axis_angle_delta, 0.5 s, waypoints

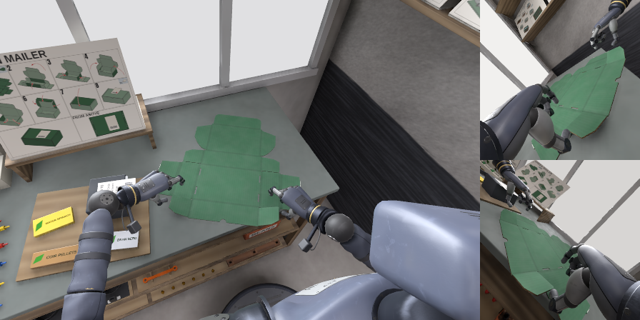R 405 -52 63, 41 20 -89, 80 38 46, 39, tips 15 10 115, 15 84 117, 6 43 74, -10 40 66, -21 39 60. L 526 269 62, 20 -42 -88, -39 80 -47, 39, tips 15 -10 115, 14 -84 117, 6 -44 75, -10 -40 66, -21 -39 60. Base. Camera 93 216 810, 55 -21 -81, -27 -96 7

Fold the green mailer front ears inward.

right position: 0.4 0.5 -2.9; rotation: -0.33 -0.48 -0.82 0.8; thumb: 0.0 0.0 0.0; index: 0.0 0.0 0.0; middle: 0.0 0.0 0.1; ring: 0.0 0.0 0.0; little: 0.0 0.0 0.0
left position: -0.1 -0.6 -2.8; rotation: 0.10 -0.35 0.93 0.4; gripper: 3.9; thumb: 0.0 0.0 0.1; index: 0.0 0.0 0.0; middle: 0.0 0.0 0.0; ring: -0.1 0.0 0.0; little: 0.1 0.0 0.0
base: 0.0 0.0 0.0
